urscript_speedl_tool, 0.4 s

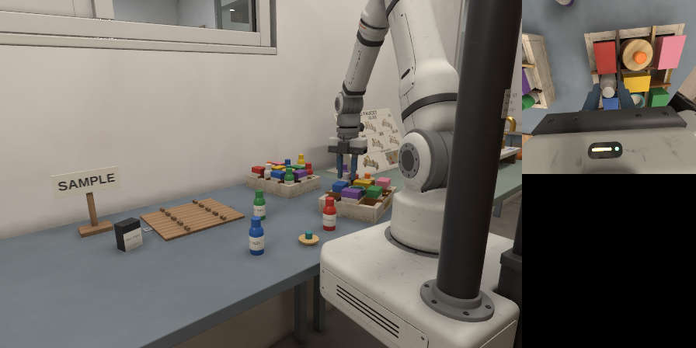R 264 279 1018, 0 100 -1, 83 -1 -56, 32. Base. Camera 368, -1 25 97, 100 3 0

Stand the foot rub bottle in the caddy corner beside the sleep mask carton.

speedl(in_tool([-0.043, -0.026, -0.098, 0.00, 0.00, -0.04]), a=5)
rq_move(170)
set_base([0.000, 0.000, 0.000])
